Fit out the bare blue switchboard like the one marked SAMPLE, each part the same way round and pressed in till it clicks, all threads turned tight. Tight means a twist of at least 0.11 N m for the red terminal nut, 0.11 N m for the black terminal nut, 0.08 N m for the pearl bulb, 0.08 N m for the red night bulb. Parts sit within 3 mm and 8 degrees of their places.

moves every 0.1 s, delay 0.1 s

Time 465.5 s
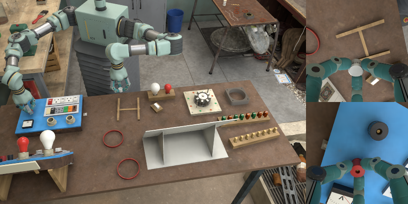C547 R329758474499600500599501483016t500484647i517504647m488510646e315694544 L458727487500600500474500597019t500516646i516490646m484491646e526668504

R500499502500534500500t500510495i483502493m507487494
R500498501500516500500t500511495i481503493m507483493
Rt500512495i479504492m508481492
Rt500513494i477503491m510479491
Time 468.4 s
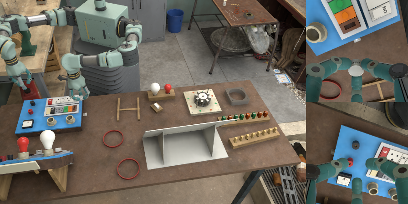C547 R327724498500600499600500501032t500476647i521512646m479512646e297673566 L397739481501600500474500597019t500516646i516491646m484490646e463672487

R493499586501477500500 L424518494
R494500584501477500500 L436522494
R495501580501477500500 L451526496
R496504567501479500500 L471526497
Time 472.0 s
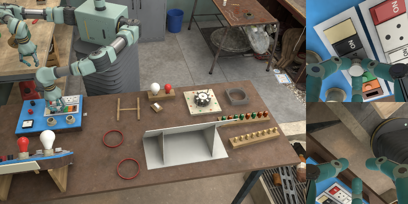C547 R323727540500600500590500544032t500476647i521512646m479512646e284676597 L369756479500600500474500597020t500517646i516490646m484491646e437684492

L501499501t500503500i502499500m498499500
Lt500503500i503498500m497498500
L501499501t500503500m497498500
Lt500503500m498499500
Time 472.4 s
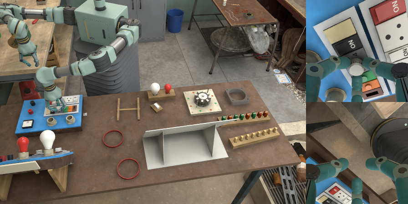C547 R323727540500600500590500544032t500476647i521512646m479512646e284676597 L369756479501600500474500597026t500520646i519489646m481489646e437684492

Lt500503500
Li501500500
Lt500502500m499499500
L502496501i501500500
L502491501
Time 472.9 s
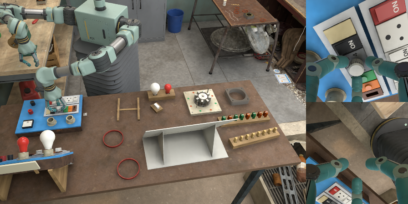C547 R323727540500600500590500544032t500476647i521512646m479512646e284676597 L369756479501600500474500597032t500524646i520488646m479488646e437684492

L502486500
L501483500500500501500
L501485499
hold
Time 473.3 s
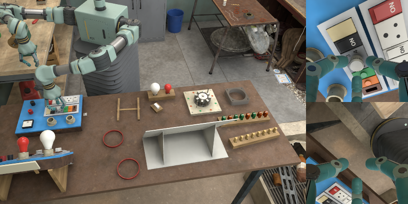C547 R323727540500600500590500544032t500476647i521512646m479512646e284676597 L369752479500600500474500597032t500524646i521488647m479488646e437682492

hold
hold
L502498501
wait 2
Lt500495500i496502500m504502500
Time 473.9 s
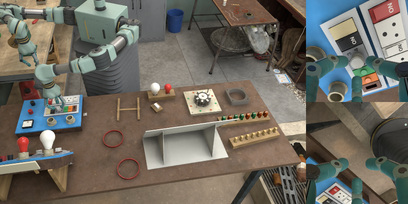C547 R323727540500600500590500544032t500476647i521512646m479512646e284676597 L369751478500600500474500597032t500524646i521488647m479488646e438681492

hold
Li496502500m504502500
Lt500495500i496503500m504503500
Li496503500m504503500
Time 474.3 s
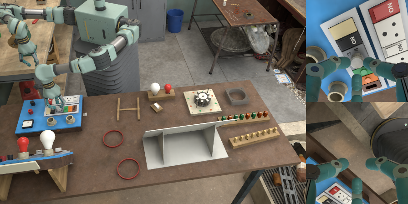C547 R323727540500600500590500544032t500476647i521512646m479512646e284676597 L369751478500600500474500597022t500519646i517490647m483490646e438681492

Lt500495500i496503500m504503500
Lt500495500i495502500m504502500
Lt500495500i495502500m504502500
Lt500495500i495502500m504502500
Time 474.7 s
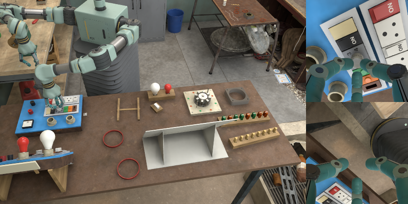C547 R323727540500600500590500544032t500476647i521512646m479512646e284676597 L369751478500600500474500597011t500513646i512493647m488493647e438681492

Lt500495500i495503500m504502500
Lt500495500i495503500m504503500
Lt500495500i495503500m505503500
Lt500496500m505503500
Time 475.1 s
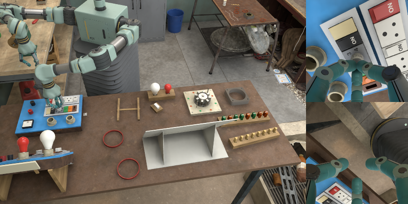C547 R323727540500600500590500544032t500476647i521512646m479512646e284676597 L369751478500600500474500597001t500507647i507496648m492495647e438681492

Lt500499499i498502498m502501499
L501500501t500495497i493505496m506503496
L501503501t500494497m506504496
L502506501
L502509501
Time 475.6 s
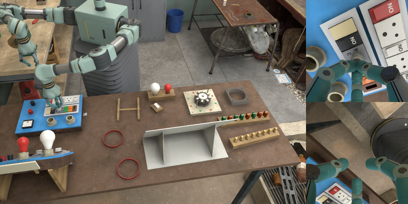C547 R323727540500600500590500544032t500476647i521512646m479512646e284676597 L369752478500600500474500597000t500507647i506496648m493496647e438682492

L502509501
L502511501
L502513501t500491496i489507494m510506495
L502515501t500487494i484510490m515509491
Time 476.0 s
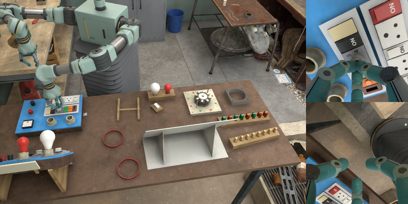C547 R324727541500600500590500544032t500476647i521512646m479512646e284676597 L368753478499600499474500597000t500507647i506496647m493496647e438683492

L502515501t500487493m515509490
hold
L503515501
hold
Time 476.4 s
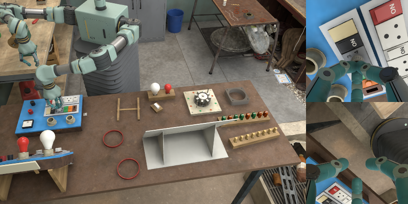C547 R324727541500600500590500544032t500476647i521512646m479512646e284676597 L368753478499600499474500597000t500506647i505496647m494496647e437683492

hold
L503507501501497498500t500489494m514508491
L506499501501493498500t500498497i494505495m506503495
L518488502501488499500t500514500i511495499m490494499
L533478505501484499500t500523500i522488500m479488500
L552470507500482500500t500524501i522487501m479487502
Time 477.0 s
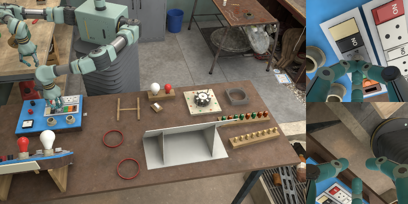C547 R323727540500600500590500544032t500476647i521512646m479512646e284676597 L370752478500600500467500594006t500512646i509495645m491495645e441681491

L567469509500481500500m485491501e565482485
L576474510500481500500t500507500e573486487
L579476509501481499500e575490491
L580478509501481499500e577488497
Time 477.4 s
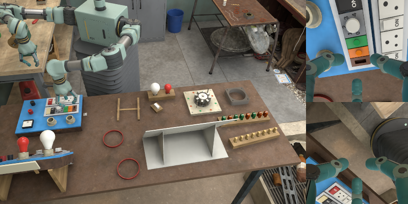C547 R324727541500600500590500544032t500476647i521512646m479512646e284676598 L390744480500600500449500586048t500533647i528484647m472484646e463675486

L581477509501481499500e577489502
L581477510500481499500
L582477510500481499500
L582477510500481499500
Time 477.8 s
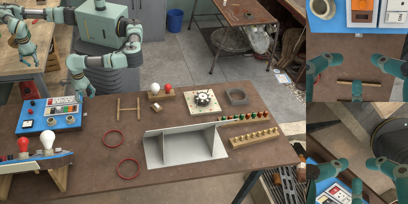C547 R323727540500600500590500544032t500476647i521512646m479512646e284676598 L414737483500600500433500574050t500533647i529484647m472484646e488672487

L582478510501481499500
L581478510501481499500
L579479510501481499500
L572480509501483499500
